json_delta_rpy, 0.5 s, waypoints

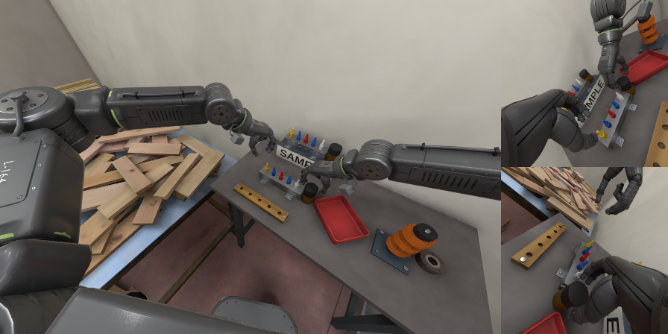R 484 -128 80, -1 -2 -100, 61 79 -2, 48, tips 13 9 104, 20 70 106, 5 70 106, -8 34 55, -18 33 50. L 519 45 173, 5 -7 -100, -56 82 -8, 27, tips 13 -19 104, 20 -59 105, 6 -59 105, -8 -34 56, -18 -33 50. Base. Camera 132 14 515, 67 12 -73, 17 -98 0

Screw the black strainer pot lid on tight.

{"right": {"position": {"x": 1.3, "y": 0.8, "z": 0.3}, "rotation": {"roll": 1.1, "pitch": -0.5, "yaw": 60.1}, "thumb": {"thumb_x": 0.1, "thumb_y": -0.2, "thumb_z": 0.0}, "index": {"index_x": 0.0, "index_y": 0.2, "index_z": 0.0}, "middle": {"middle_x": 0.0, "middle_y": 0.2, "middle_z": 0.0}, "ring": {"ring_x": -0.1, "ring_y": 0.3, "ring_z": 0.1}, "little": {"little_x": 0.2, "little_y": 0.0, "little_z": -0.4}}, "left": {"position": {"x": 0.2, "y": -0.5, "z": -0.2}, "rotation": {"roll": 0.1, "pitch": 0.0, "yaw": 0.0}, "thumb": {"thumb_x": 0.1, "thumb_y": -0.1, "thumb_z": 0.0}, "index": {"index_x": 0.0, "index_y": -0.1, "index_z": 0.0}, "middle": {"middle_x": 0.0, "middle_y": -0.1, "middle_z": 0.0}, "little": {"little_x": 0.6, "little_y": -0.1, "little_z": -0.7}}, "base": {"forward": 0.1, "left": 0.1, "turn_left": 0.0}}
